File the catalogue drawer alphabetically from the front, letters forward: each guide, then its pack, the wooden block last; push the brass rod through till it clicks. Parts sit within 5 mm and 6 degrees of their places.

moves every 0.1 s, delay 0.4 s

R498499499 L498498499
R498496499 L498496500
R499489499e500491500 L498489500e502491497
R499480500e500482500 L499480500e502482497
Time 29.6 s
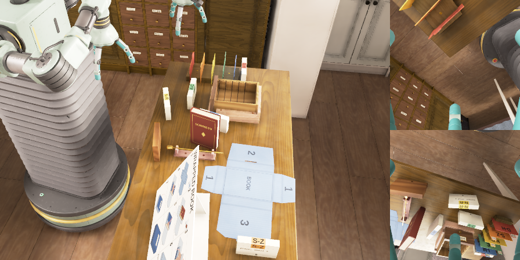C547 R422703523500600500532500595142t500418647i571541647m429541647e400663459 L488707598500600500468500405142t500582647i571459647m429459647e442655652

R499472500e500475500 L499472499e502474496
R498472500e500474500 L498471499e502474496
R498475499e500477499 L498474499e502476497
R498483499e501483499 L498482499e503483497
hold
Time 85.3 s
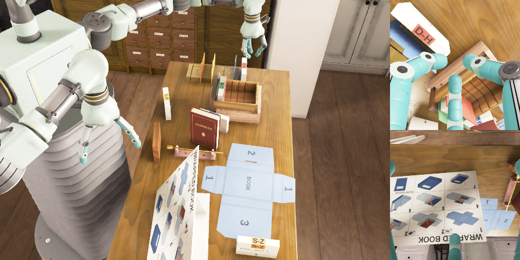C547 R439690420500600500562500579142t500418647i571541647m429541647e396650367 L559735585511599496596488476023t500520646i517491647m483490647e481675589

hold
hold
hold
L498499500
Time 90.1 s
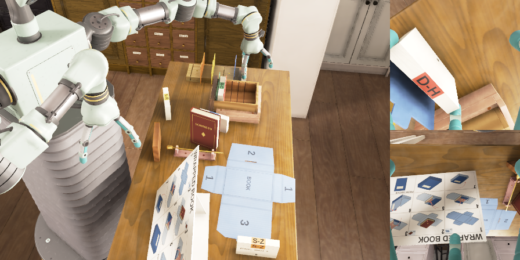C547 R439690420500600500562500579142t500418647i571541647m429541647e396650367 L562759592515599498598485489140t500577647i568461646m432462646e485682585

Lt500494501
hold
Li475506503m525506503
Lt500502500i478504503m522504503
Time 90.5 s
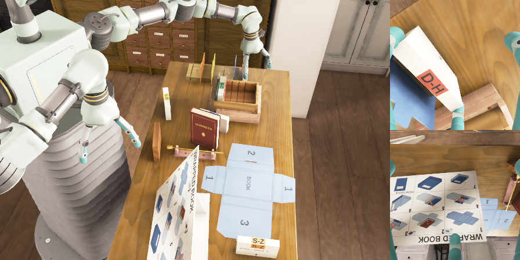C547 R439690420500600500562500579142t500418647i571541647m429541647e396650367 L562759592515599498598485489126t500567650i566470648m434470648e485682585

Lt500515495i501495498m500496498
Lt500509496i500494498m500494498
Li499494498m501494498
Li497494499m503494499
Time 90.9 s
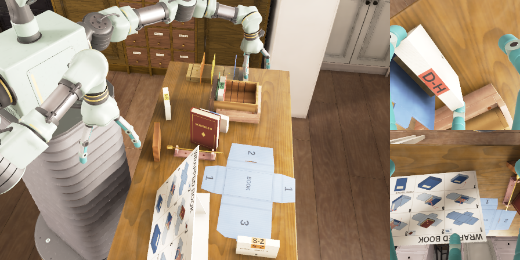C547 R439690420500600500562500579142t500418647i571541647m429541647e396650367 L562759592515599498598485489124t500565650i566471648m434470648e485682584

Li495494500m505494500
hold
Li495498501m505498501
Li494500502m506500502
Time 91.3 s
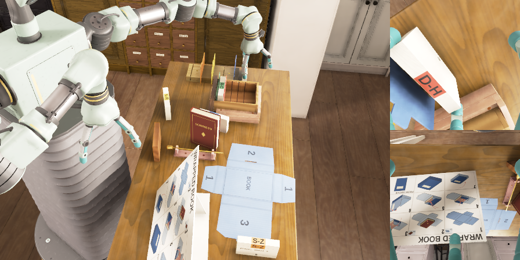C547 R439690420500600500562500579142t500418647i571541647m429541647e396650367 L562759592515599498598485489136t500574646i568463645m433463645e485682585

L497497500i494501502m507501502
Li493503502m507502502
Li492503503m507503503
Li492504503m508504503
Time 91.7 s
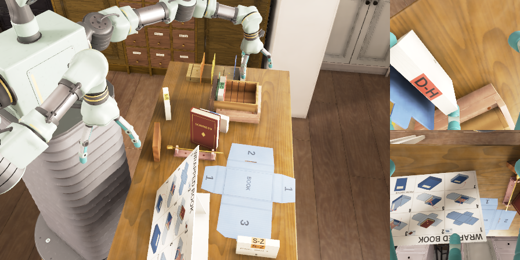C547 R439690420500600500562500579142t500418647i571541647m429541647e396650367 L562759592515599498598485489139t500574646i567459645m433459645e485682585

Li491504503m509504503
Lm509504503
Li490503503m510504503
Li490503502
